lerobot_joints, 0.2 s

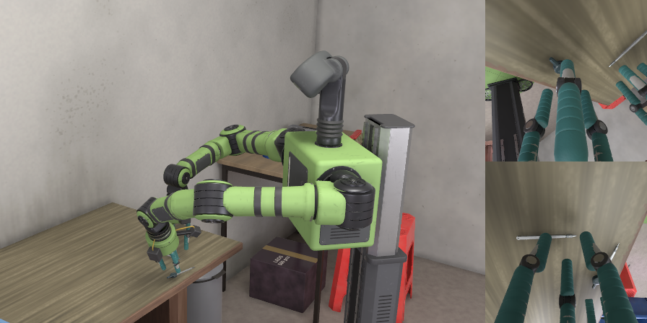R joints 65 70 -81 116 76 -80 -34, 398 -311 763, 0 0 -100, -98 18 0, 38. L joints 90 -12 -121 59 -43 51 -101, 426 -189 767, -25 -39 -88, 50 -84 23, 39. Torso joints 638. Camera 554 1298 1563, -20 -93 -31, -98 21 3
{"right_j1.pos": 64.8, "right_j2.pos": 70.3, "right_j3.pos": -81.0, "right_j4.pos": 115.7, "right_j5.pos": 76.0, "right_j6.pos": -80.4, "right_j7.pos": -33.6, "right_grip.pos": 37, "left_j1.pos": 90.2, "left_j2.pos": -12.4, "left_j3.pos": -120.7, "left_j4.pos": 58.7, "left_j5.pos": -43.1, "left_j6.pos": 51.5, "left_j7.pos": -101.1, "left_grip.pos": 39, "t1.pos": 638.4}

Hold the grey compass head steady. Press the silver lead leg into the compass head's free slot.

{"right_j1.pos": 63.4, "right_j2.pos": 69.8, "right_j3.pos": -81.7, "right_j4.pos": 114.6, "right_j5.pos": 74.7, "right_j6.pos": -78.8, "right_j7.pos": -33.7, "right_grip.pos": 37, "left_j1.pos": 88.2, "left_j2.pos": -13.9, "left_j3.pos": -120.9, "left_j4.pos": 55.9, "left_j5.pos": -43.5, "left_j6.pos": 51.8, "left_j7.pos": -102.3, "left_grip.pos": 39, "t1.pos": 638.3}
